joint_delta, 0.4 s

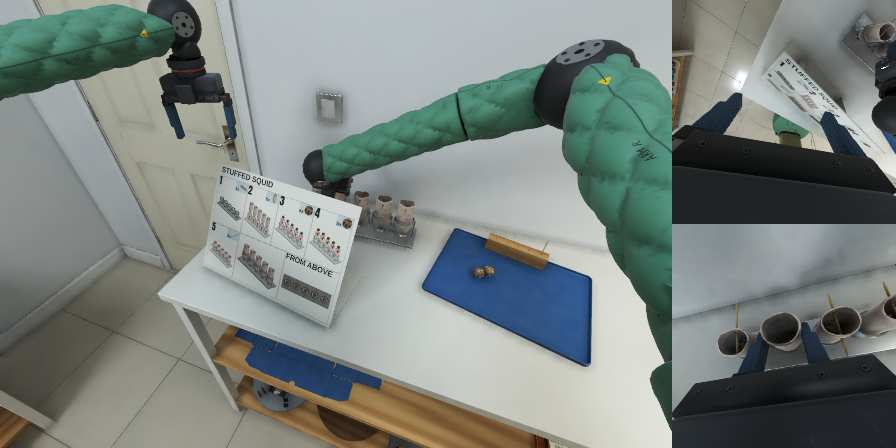R joints 104 15 -124 91 57 -67 -71, 937 -7 133, 64 -23 -73, -34 -94 0, 44. L joints 105 50 -93 98 -80 98 -132, 806 300 374, 0 0 -100, 0 -100 0, 110. Torso joints 732. Base. Camera 153 4 641, 77 0 -63, 0 -100 0

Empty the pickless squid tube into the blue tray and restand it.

R496499499499495501503490 L500501500501500500500500 B500500500
